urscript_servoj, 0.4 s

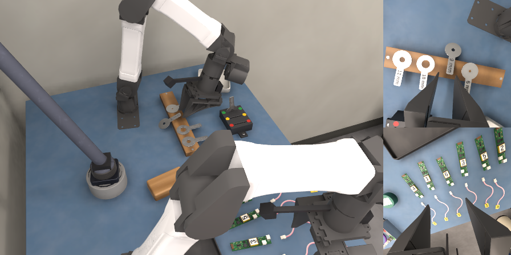R joints 0 25 74 82 89 2, 397 -293 121, -1 2 -100, 3 100 2, 75. L joints 17 11 116 70 81 25, 233 201 48, -33 -7 -94, -18 98 -1, 34. Camera 138 -543 740, 11 69 -71, 99 -16 0
servoj([0.0047, 0.4407, 1.2874, 1.4241, 1.5467, 0.0372]) # right
rq_move(0) # right
servoj([0.2884, 0.1975, 2.0206, 1.2261, 1.4104, 0.4432]) # left
rq_move(141) # left

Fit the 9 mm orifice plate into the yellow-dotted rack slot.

servoj([0.2870, 0.2006, 2.0468, 1.2261, 1.4076, 0.4411]) # left
